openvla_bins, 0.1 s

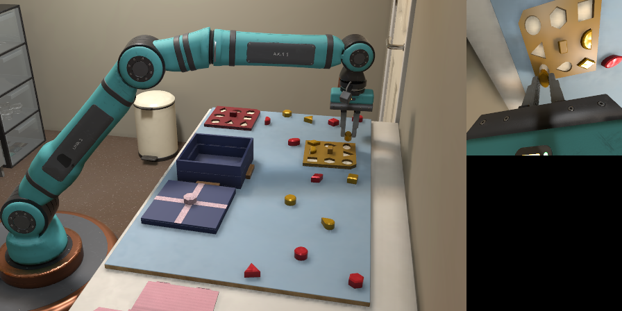R 318 -65 1475, 1 89 46, -98 -7 16, 19. Base. Camera 695, -1 -89 -46

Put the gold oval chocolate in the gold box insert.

128 134 131 128 128 128 40 128 128 128
